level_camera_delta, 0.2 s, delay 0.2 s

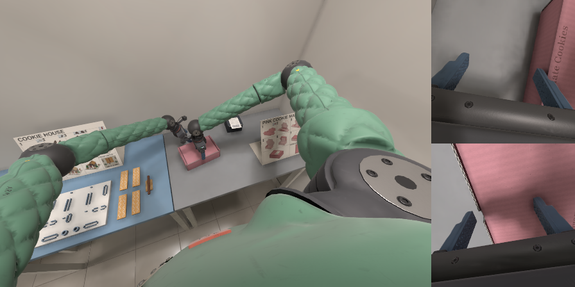R -96 741 533, 3 100 -5, -48 6 88, 88. L -191 760 686, 44 87 24, 48 0 -88, 99. Base. Head -29 50. Camera 828, 0 77 63, 100 0 0

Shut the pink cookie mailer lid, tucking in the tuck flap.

R531471510511501506492 L464459486492487504489 B500500499
